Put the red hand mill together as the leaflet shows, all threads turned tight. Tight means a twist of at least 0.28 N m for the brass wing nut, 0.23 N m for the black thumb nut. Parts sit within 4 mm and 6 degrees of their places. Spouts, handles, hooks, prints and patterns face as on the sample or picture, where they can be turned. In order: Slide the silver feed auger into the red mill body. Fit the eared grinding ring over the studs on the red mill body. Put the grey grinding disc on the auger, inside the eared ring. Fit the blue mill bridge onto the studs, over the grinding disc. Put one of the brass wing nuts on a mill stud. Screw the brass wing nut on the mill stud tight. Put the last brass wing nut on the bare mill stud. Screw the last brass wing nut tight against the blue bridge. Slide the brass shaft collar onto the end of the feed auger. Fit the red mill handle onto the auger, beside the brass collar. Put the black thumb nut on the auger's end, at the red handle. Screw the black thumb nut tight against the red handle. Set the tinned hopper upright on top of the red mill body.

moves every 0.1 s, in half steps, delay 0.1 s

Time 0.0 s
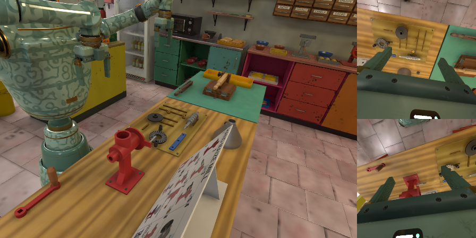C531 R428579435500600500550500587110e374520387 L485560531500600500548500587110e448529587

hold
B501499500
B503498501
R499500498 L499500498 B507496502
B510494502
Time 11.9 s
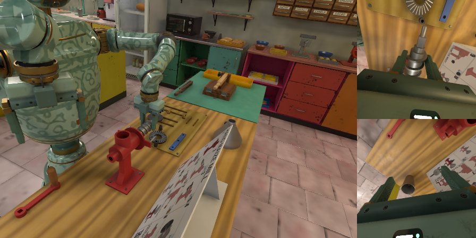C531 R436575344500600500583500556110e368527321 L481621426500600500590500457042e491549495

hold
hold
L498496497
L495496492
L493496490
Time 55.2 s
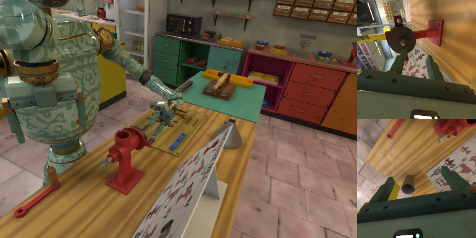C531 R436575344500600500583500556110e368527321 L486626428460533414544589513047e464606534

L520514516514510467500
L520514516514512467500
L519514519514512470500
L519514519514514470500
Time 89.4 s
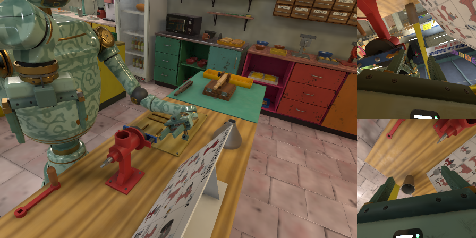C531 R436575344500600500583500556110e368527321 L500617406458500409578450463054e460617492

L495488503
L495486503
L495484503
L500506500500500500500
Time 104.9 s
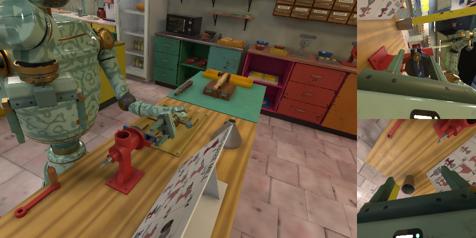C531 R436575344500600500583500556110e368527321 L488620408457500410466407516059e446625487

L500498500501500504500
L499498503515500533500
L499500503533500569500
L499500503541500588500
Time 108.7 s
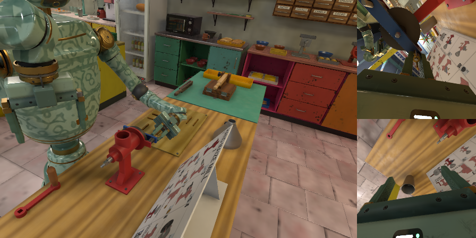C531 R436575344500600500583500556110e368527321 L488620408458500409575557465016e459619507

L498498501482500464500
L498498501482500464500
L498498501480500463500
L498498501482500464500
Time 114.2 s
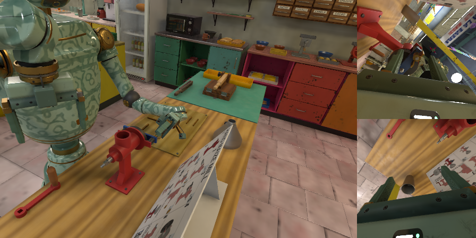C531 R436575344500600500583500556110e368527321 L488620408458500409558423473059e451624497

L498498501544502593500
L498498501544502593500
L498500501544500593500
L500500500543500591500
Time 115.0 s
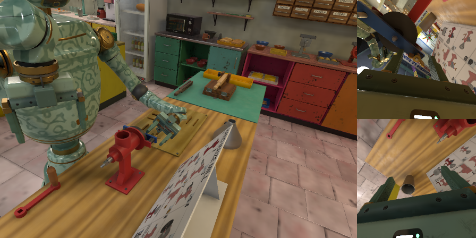C531 R436575344500600500583500556110e368527321 L488620408457500409570564467059e460618508

L498500501544500593500
L500498500532500567500
L498498501514500529500
hold
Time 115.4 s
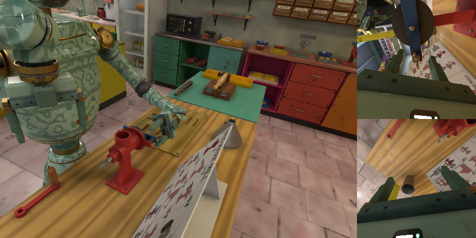C531 R436575344500600500583500556110e368527321 L488620408458500409530594486059e463615511

L500500500500500500500
L500500500498500501460
L499498498500500500460
L498498501499500498460
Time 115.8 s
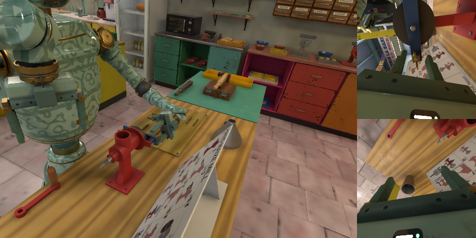C531 R436575344500600500583500556110e368527321 L488620407458500409530594486019e463616511

L498498501499500498481
hold
hold
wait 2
L500500500493500485500
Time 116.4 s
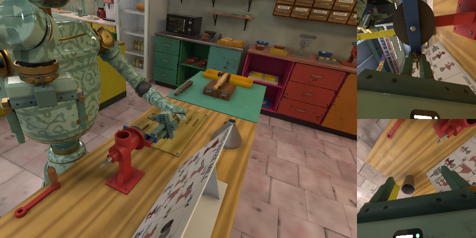C531 R436575344500600500583500556110e368527321 L488620408458500409530594486016e463616511

L500500500485500469500
L500500500483500463500
L500500500483500463500
L500498500483500463500
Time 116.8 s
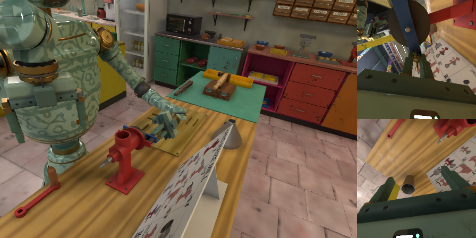C531 R436575344500600500583500556110e368527321 L488620408458500409550583477016e461617509

L500498500482500464500
L500498500482500464500
L500498500482500464500
L498498501483500466500
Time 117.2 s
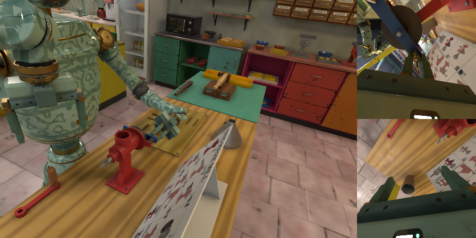C531 R436575344500600500583500556110e368527321 L488620407457500410571563467016e459619507

L498498501483500466500
L498498501482498464500
L498498501482498464500
L498498501482500464500
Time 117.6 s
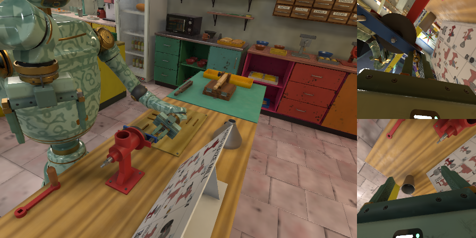C531 R436575344500600500583500556110e368527321 L488620407458500409584537461016e457621505

L498498501483500466500
L498498501483500466500
L498498501483500463500
L498498501483500463500
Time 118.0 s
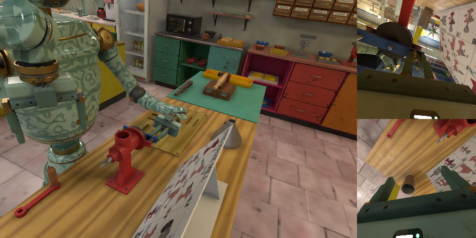C531 R436575344500600500583500556110e368527321 L488620407458500409590507458016e455622503

L498498501482500464500
L498498501482500464500
L499498503483500463500
L499498503483500463500
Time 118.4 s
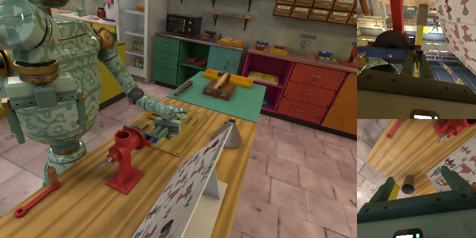C531 R436575344500600500583500556110e368527321 L488620407458500409589480458016e454622501

L498498504482500464500
L498498504483500466500
L498498504483500466500
L498498504483498463500
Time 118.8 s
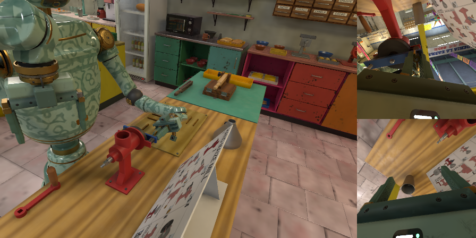C531 R436575344500600500583500556110e368527321 L488620407457500410578449463016e452623498

L498498504483498463500
L498498504482500464500
L498498504482500464500
L498498504482500464500
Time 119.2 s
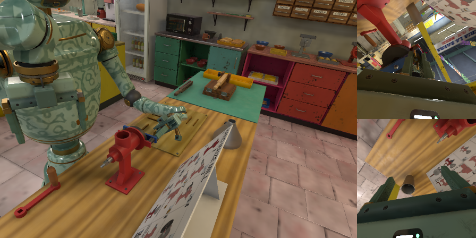C531 R436575344500600500583500556110e368527321 L488620407458500409560425472016e450624496

L498498504483500466500
L498498504482500464500
L498498504482500464500
L498500504482500464500
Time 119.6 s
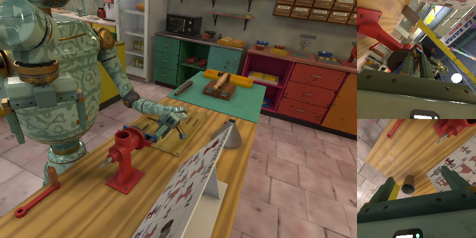C531 R436575344500600500583500556110e368527321 L488620407458500409537409483016e449625494

L498500504482500464500
L498500504484500465500
L498500504484500465500
L498500504482500464500
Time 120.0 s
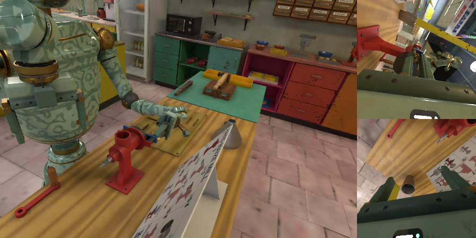C531 R436575344500600500583500556110e368527321 L488620407458500409514401494016e448625492

L498500504483500463500
L498500504483500463500
L498500504482500464500
L498500504482500464500
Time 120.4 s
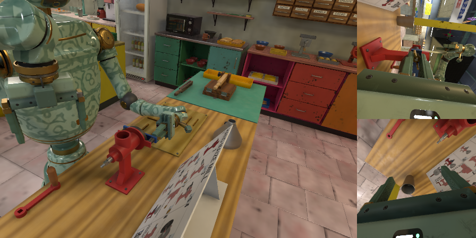C531 R436575344500600500583500556110e368527321 L488620407458500409482402508016e447625489

L498502504484500468500
L498502504491500479500
hold
hold
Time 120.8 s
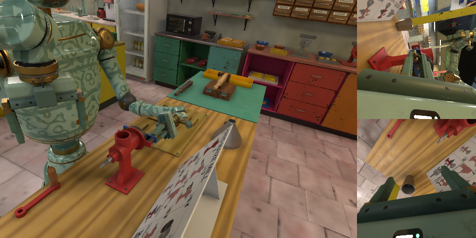C531 R436575344500600500583500556110e368527321 L488620407458500409464408517016e446625488

L498498501500500500500
hold
hold
hold
L498498501500500500500
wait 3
L498498501500500500540
L498498501500500500540
L498500501500500500538
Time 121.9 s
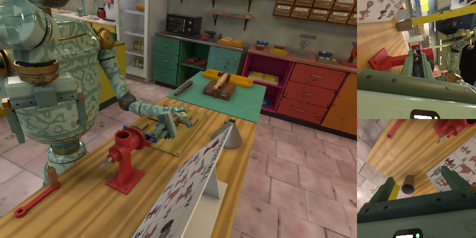C531 R436575344500600500583500556110e368527321 L488620407458500409463409517037e446625488

hold
L500500500
L498500501512500526500
L499500503530502564500
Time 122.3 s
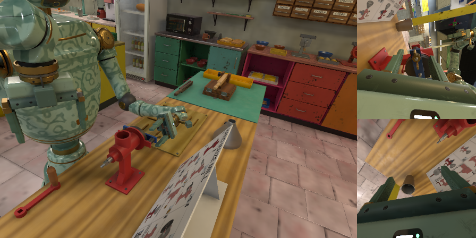C531 R436575344500600500583500556110e368527321 L488620407458500409466407516059e446625488

L501500504541502588500
L499500503544500593500
L498500501544500593500
L497500499544502593500
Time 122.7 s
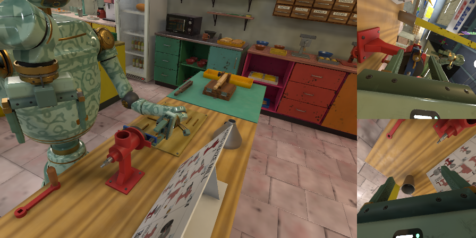C531 R436575344500600500583500556110e368527321 L488620407458500409529405487059e450625495

L500498500544502593500
L500498500544500593500
L498498501544500593500
L498498501544502593500
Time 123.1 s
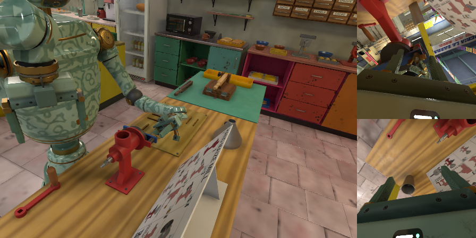C531 R436575344500600500583500556110e368527321 L488620407458500409581456462059e454623501

L500500500544502593500
L500500500543500591500
L498500501544500593500
L498498501544502593500
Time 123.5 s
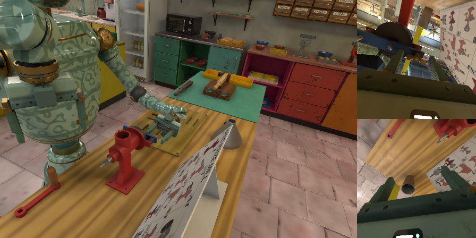C531 R436575344500600500583500556110e368527321 L488620407458500409586532460059e458619507

L498498501544502593500
L498500501543500591500
L500500500532500567500
L500500500513502532500
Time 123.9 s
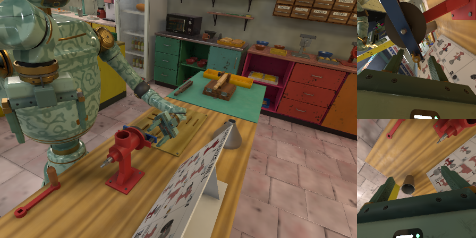C531 R436575344500600500583500556110e368527321 L488620407458500409543588480059e462616511

hold
L498498501499500498500
L498498501499500498460
L498498501500500500460
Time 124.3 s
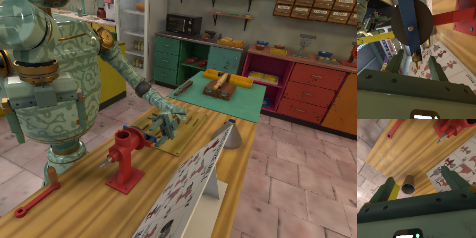C531 R436575344500600500583500556110e368527321 L488620407458500409536592483058e463616510

L500498500500500500460
L500500500499500498481
hold
L498500501500500500500
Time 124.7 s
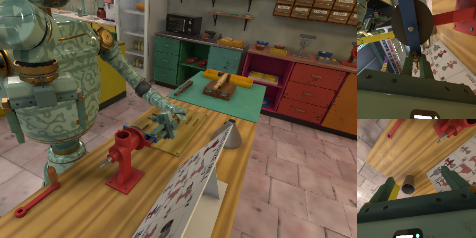C531 R436575344500600500583500556110e368527321 L488620407458500409536592483016e463616510

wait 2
L500500500499500498500
L500500500492500484500
L500500500485500469500
L500500500483500463500
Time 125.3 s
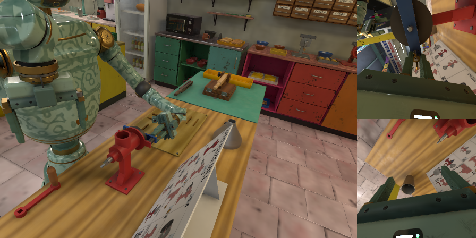C531 R436575344500600500583500556110e368527321 L488620407457500409544588479016e462616510

L500500500483498463500
L498498501483498463500
L498498501483500463500
L498498501482500464500
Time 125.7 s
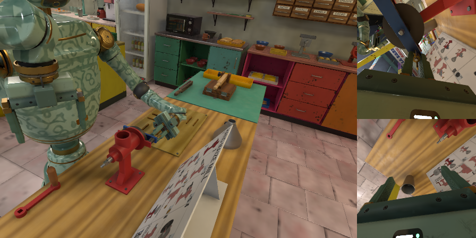C531 R436575344500600500583500556110e368527321 L488620407458500409566569470016e460618508

L498498501482500464500
L498498501482500464500
L498498501483500463500
L498498501483500463500
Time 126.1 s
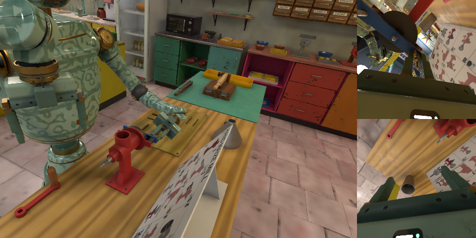C531 R436575344500600500583500556110e368527321 L488620407458500409580547463016e458620506

L498498501482500464500
L498498501482500464500
L498498501482500464500
L498498501480500463500
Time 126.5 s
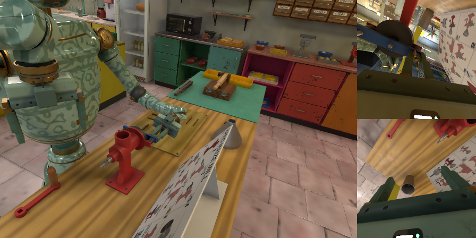C531 R436575344500600500583500556110e368527321 L488620407458500409590514458016e456621504

L498498501480500463500
L498498501482500464500
L499498503483500463500
L499498503483500463500
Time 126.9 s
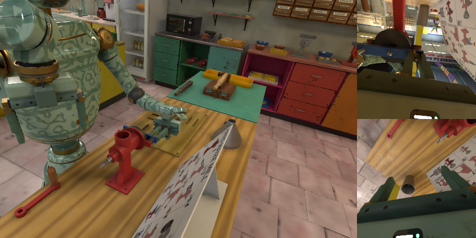C531 R436575344500600500583500556110e368527321 L488620407457500409589483458016e454622501

L499498503482500464500
L498498504482498464500
L498498504482498464500
L498498504483500463500
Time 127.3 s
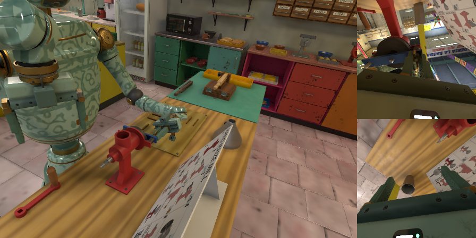C531 R436575344500600500583500556110e368527321 L488620407458500409580453463016e452623499

L498498504483500463500
L498498504482500464500
L498498504482500464500
L498498504483500463500
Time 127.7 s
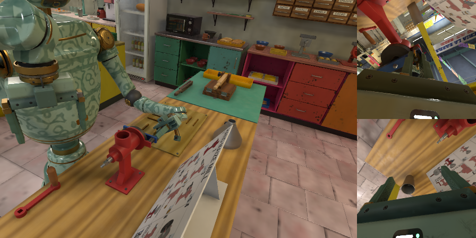C531 R436575344500600500583500556110e368527321 L488620407458500409566431469016e451624497

L498498504483500463500
L498498504482500464500
L498498504482500464500
L498500504482500464500
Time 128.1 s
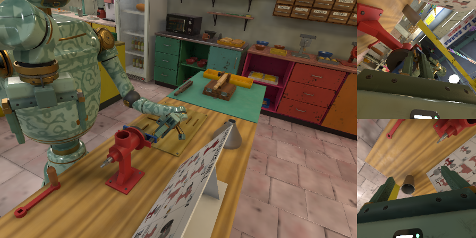C531 R436575344500600500583500556110e368527321 L488620407458500409541411481016e450625494

L498500504482500464500
L498500504483500463500
L498500504483500463500
L498500504482500464500
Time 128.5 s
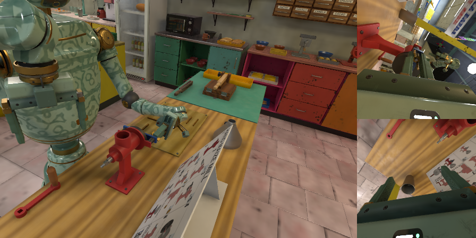C531 R436575344500600500583500556110e368527321 L488620407458500409517402492016e449625492

L498500504482500464500
L498500504483500463500
L498500504483498463500
L498500504483500463500
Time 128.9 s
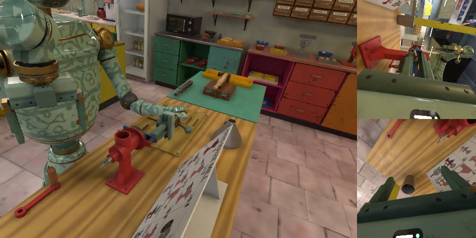C531 R436575344500600500583500556110e368527321 L488620407457500409490401505016e447625490

L498500504483500466500
L498500504488500477500
L498498501502500503500
hold
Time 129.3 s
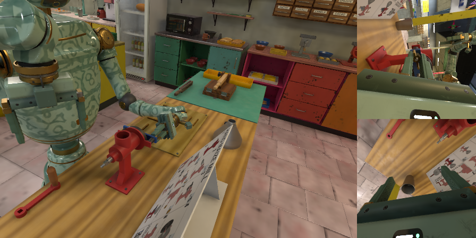C531 R436575344500600500583500556110e368527321 L488620407458500409468406515016e446625488

hold
hold
hold
L499498503495500492500
L501498502491500482500
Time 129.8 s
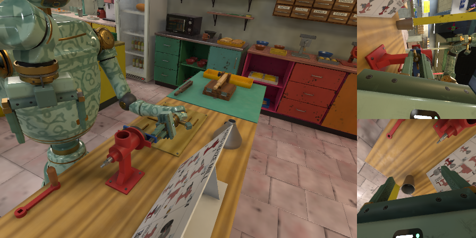C531 R436575344500600500583500556110e368527321 L488620407458500409471405513016e446625489

L501498502492500484500
hold
hold
L500498500495500489500
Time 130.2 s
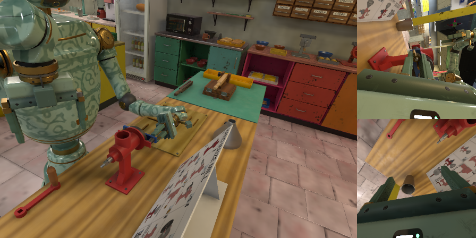C531 R436575344500600500583500556110e368527321 L488620407458500409464408517016e446625488

L500498500491500482500
L499498503493500485500
hold
L501498502
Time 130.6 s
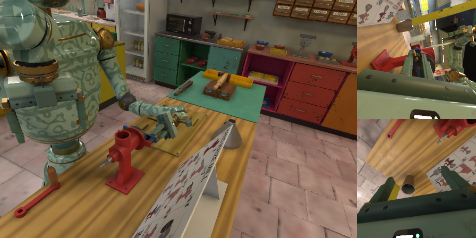C531 R436575344500600500583500556110e368527321 L488620407458500409457412520016e446625487

hold
L500498500498500497500
L501498502493500490500
L501498502491500482500
L501498502493500485500
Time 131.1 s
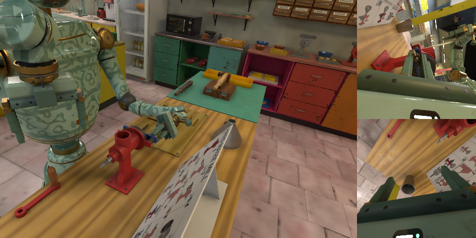C531 R436575344500600500583500556110e368527321 L488620407458500409454414522016e446625487

hold
hold
L501498502498500497518
hold
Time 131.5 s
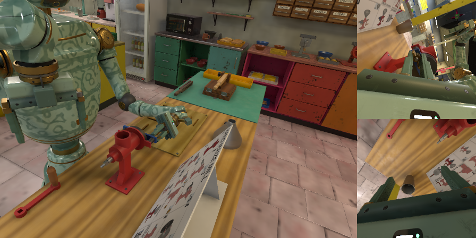C531 R436575344500600500583500556110e368527321 L488620407457500409451416523022e446625487

hold
hold
hold
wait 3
L497502499
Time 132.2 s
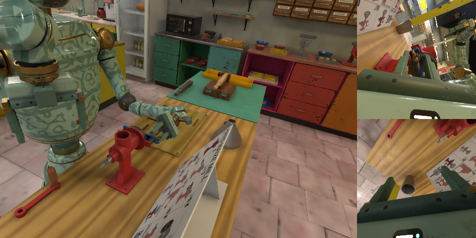C531 R436575344500600500583500556110e368527321 L488620407457500409450417524034e446625487

hold
hold
hold
L505498511
L509498525
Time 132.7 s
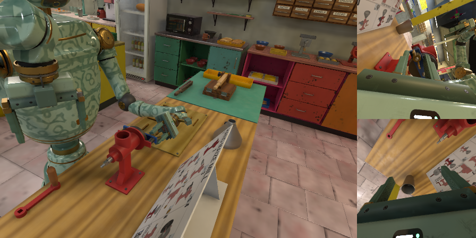C531 R436575344500600500583500556110e368527321 L488620407457500410450417524034e446625487

L515500541504498502500
L519504552508498505529
L514506555515500509500
L508508552523500514500
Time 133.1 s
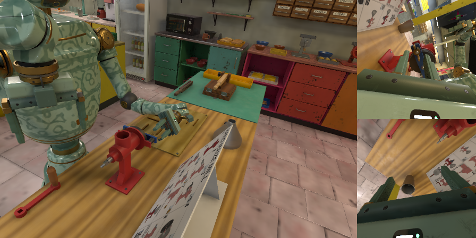C531 R436575344500600500583500556110e368527321 L492621417459503409452415519058e448625496

L504510550529498515500
L503510548530496516500
L502510547531496518500
L503510548533494517500
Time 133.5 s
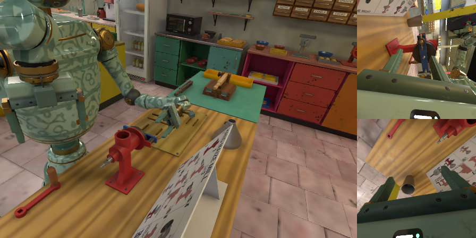C531 R436575344500600500583500556110e368527321 L493623428459518410463407499063e450624508

L501512549531494515500
L501512549531492515500e507488548
L503510548530490516500
L503510548530490516500
